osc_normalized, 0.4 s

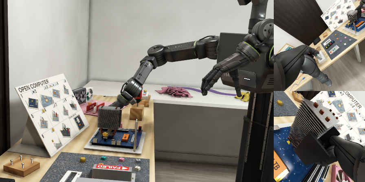R 551 -335 62, 1 0 -100, 95 -33 1, 10, tips 12 24 105, 13 55 105, 6 37 58, -9 34 52, -19 34 47. L 493 294 351, 0 0 -100, -87 50 0, 81, tips 13 10 103, 18 -89 104, 3 -90 105, -11 -90 102, -24 -88 86. Base. Camera 1113 924 513, -47 -86 -20, -88 47 6

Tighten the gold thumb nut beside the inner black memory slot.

[0.001, 0.002, 0.000, 0.000, 0.000, 0.000, 0.74, -0.086, 0.018, 0.003, 0.075, -0.014, 0.000, 0.000, 0.000, 0.000, 0.000, 0.000, 0.000, 0.000, 0.000, 0.000, 0.001, 0.003, -0.001, 0.000, 0.000, 0.000, -1.00, 0.000, 0.000, 0.000, 0.000, 0.000, 0.000, 0.000, 0.000, 0.000, 0.000, 0.000, 0.000, 0.000, 0.000, 0.000, 0.000, 0.000, 0.000]
